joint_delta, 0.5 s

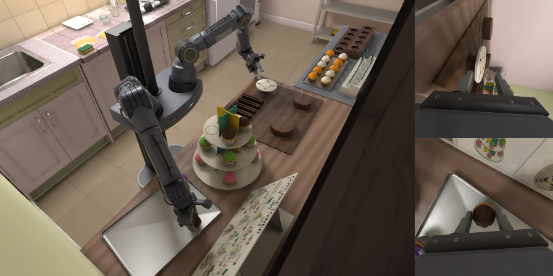R joints 19 53 -15 65 4 49 -61, 580 -439 37, 15 8 -99, 50 -87 0, 53. L joints 56 54 -31 87 80 101 -71, 351 509 73, 80 -56 -21, 17 -12 98, 52. Torso joints 591. Base. Camera 920 -751 988, -42 53 -73, 81 58 -4

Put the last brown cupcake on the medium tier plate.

R487479496518496505509497 B500500500
